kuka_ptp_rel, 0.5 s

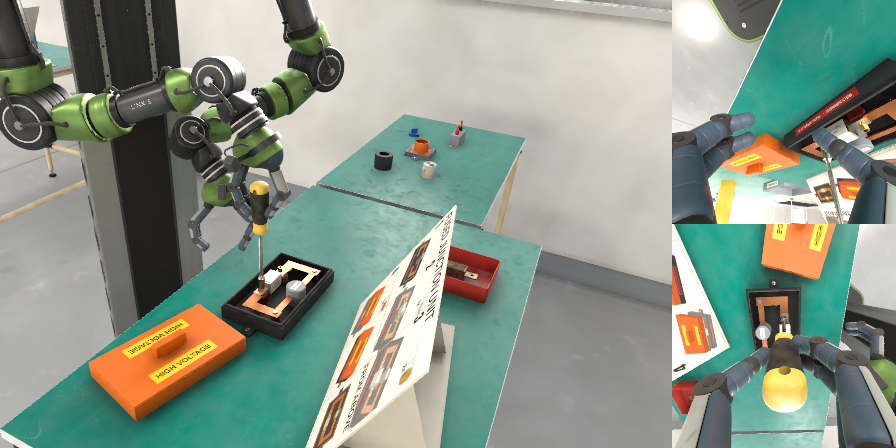R joints -55 0 112 -10 -73 -164, 346 128 224, -1 1 -100, -78 -63 0, 22, tips 0 -21 145, 12 16 146, -12 20 145. L joints -78 -33 110 -40 -100 -27, 226 95 80, 37 -17 -91, 42 91 0, 59, tips 0 39 137, 12 -38 138, -12 -37 138. Torso joints 838. Base. Camera 1154 -188 685, -75 44 -49, 48 87 6

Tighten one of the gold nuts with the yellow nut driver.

R: PTP_REL {A1 -6.42, A2 8.46, A3 -10.06, A4 -27.38, A5 -30.65, A6 55.39}
R: GRIP(7.2)
L: PTP_REL {A1 0.18, A2 -0.02, A3 0.05, A4 -0.04, A5 0.10, A6 -0.16}
L: GRIP(59.2)
